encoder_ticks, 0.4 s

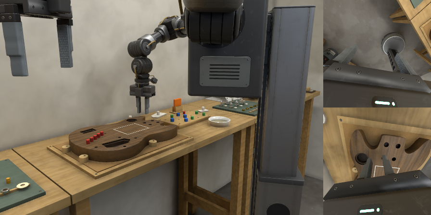R joints 94 53 -117 120 -68 -9 76, 418 -355 111, 1 0 -100, -98 20 -1, 29. L joints 3 132 6 131 -65 35 140, 322 460 403, 0 0 -100, 0 -100 0, 110. Torso joints 837. Base. Camera 33 863 443, 23 -94 -24, -97 -23 -1
3123,2655,715,3413,1276,1941,2912,29,2078,3547,2111,3538,1312,2451,3644,110,837,0,0,2048

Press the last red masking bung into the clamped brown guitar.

3138,2857,704,3415,1260,1938,2715,29,2077,3548,2111,3538,1312,2451,3644,110,837,0,0,2048
